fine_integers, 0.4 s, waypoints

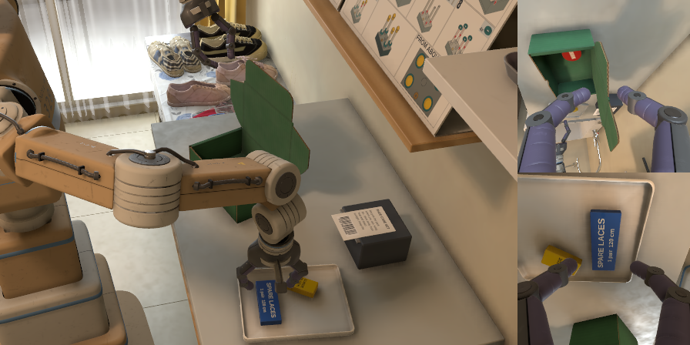R 420 -455 924, 5 20 -98, -96 27 0, 60, tips 0 -38 146, 0 38 147. L 505 82 1094, 31 -45 -84, 94 26 20, 30, tips 0 24 146, 0 -23 147. Base. Camera 93 -1188 1873, 29 71 -65, 93 -36 2
42017,-45498,92381,-17989,23638,1925,5996,0,-3836,14615,0,3820,14655,50522,8173,109429,16203,20119,-2196,2997,0,2361,14623,0,-2296,14655,0,0,0

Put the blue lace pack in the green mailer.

42077,-44827,87773,-17910,23737,1816,4714,0,-3353,14617,0,3310,14657,50518,8168,109412,16202,20119,-2207,2998,0,2316,14636,0,-2278,14714,0,3,1
